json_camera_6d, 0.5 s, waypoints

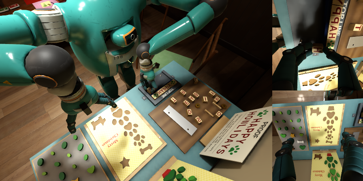R -140 82 424, 3 53 85, 78 -54 31, 126, tips 0 -75 146, 12 74 147, -12 74 147. L 76 -11 727, 17 68 72, 60 50 -62, 26, tips 0 22 145, 12 -21 147, -12 -21 147. Base. Camera 664, -3 -53 -85
{"right": {"position": [-0.140, 0.082, 0.424], "rotation": [-0.628, -0.651, 0.427, 0.778, -0.544, 0.314], "gripper": 0.126, "thumb": [0.000, -0.075, 0.146], "index": [0.012, 0.074, 0.147], "middle": [-0.012, 0.074, 0.147]}, "left": {"position": [0.076, -0.011, 0.727], "rotation": [0.778, -0.539, 0.322, 0.604, 0.503, -0.618], "gripper": 0.026, "thumb": [0.000, 0.022, 0.145], "index": [0.012, -0.021, 0.147], "middle": [-0.012, -0.021, 0.147]}, "base": [0.000, 0.000, 0.000]}

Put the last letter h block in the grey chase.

{"right": {"position": [-0.140, 0.082, 0.424], "rotation": [-0.627, -0.651, 0.427, 0.778, -0.544, 0.314], "gripper": 0.126, "thumb": [0.000, -0.075, 0.146], "index": [0.012, 0.074, 0.147], "middle": [-0.012, 0.074, 0.147]}, "left": {"position": [0.074, -0.003, 0.735], "rotation": [0.778, -0.539, 0.322, 0.604, 0.502, -0.619], "gripper": 0.011, "thumb": [0.000, 0.015, 0.143], "index": [0.012, -0.016, 0.145], "middle": [-0.012, -0.017, 0.146]}, "base": [0.000, 0.000, 0.000]}
